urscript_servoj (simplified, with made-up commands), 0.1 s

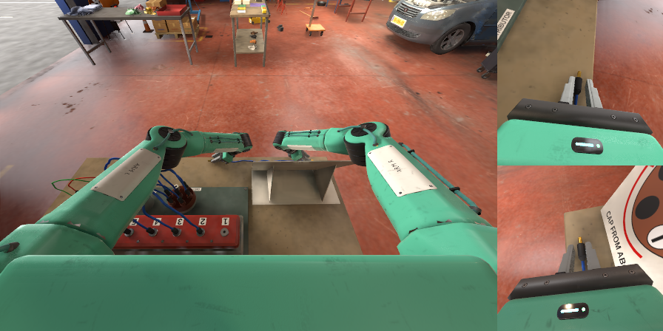R joints 76 14 -124 53 65 -90 -39, 697 -317 23, 0 -77 -64, -100 -1 1, 21. L joints 74 1 -121 47 65 -94 -30, 695 181 26, 7 77 -64, 100 0 10, 21. Torso joints 776. Base. Head 0 53. Camera 133 -2 709, 60 0 -80, 0 -100 0
right: servoj([1.3293, 0.2401, -2.1558, 0.9224, 1.1417, -1.5642, -0.6722])
right: rq_move(206)
left: servoj([1.2896, 0.0120, -2.1165, 0.8126, 1.1360, -1.6462, -0.5289])
left: rq_move(206)
set_torso([0.776])
set_base([0.000, 0.000, 0.0000])
set_head([-0.0004, 0.9189])

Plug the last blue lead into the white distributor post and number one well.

right: servoj([1.3058, 0.2268, -2.1542, 0.8858, 1.1335, -1.5480, -0.6788])
left: servoj([1.2656, -0.0021, -2.1175, 0.7740, 1.1267, -1.6299, -0.5378])
set_base([0.000, 0.000, 0.0001])
